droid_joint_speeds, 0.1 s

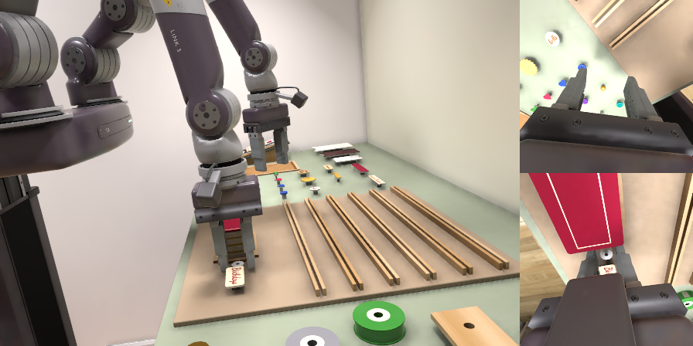R joints 16 19 64 86 0 10 -103, 349 -270 27, 0 0 -100, 100 -4 0, 29. L joints -23 54 -10 109 0 26 151, 446 29 104, 0 0 -100, -78 -62 0, 57. Torso joints 752. Base. Camera 369 -836 292, 5 97 -23, 99 -9 -12

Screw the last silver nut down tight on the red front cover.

[0.00, 0.00, 0.00, 0.00, 0.00, 0.00, 0.00, 0.99, 0.00, 0.00, 0.00, 0.00, 0.00, 0.00, 0.00, 0.39, 0.000, 0.000, 0.000, 0.00]
